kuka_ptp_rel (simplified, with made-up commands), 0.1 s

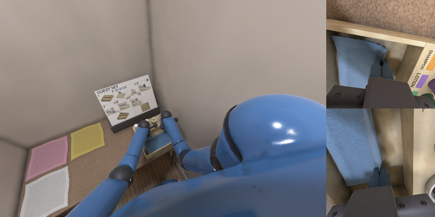R joints 9 9 83 0 -92 -99, 484 -279 49, 0 0 -100, 100 0 0, 4. L joints -39 30 51 0 -81 129, 485 -115 49, 0 0 -100, 100 0 0, 6. Torso joints 810. Base. Camera 97 -37 911, 55 -31 -78, -49 -87 0

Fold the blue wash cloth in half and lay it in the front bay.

R: PTP_REL {A1 -0.06, A2 0.32, A3 -0.77, A4 0.00, A5 0.45, A6 0.06}
R: GRIP(1.6)
L: PTP_REL {A1 0.08, A2 0.44, A3 -1.03, A4 0.00, A5 0.60, A6 -0.08}
L: GRIP(7.1)
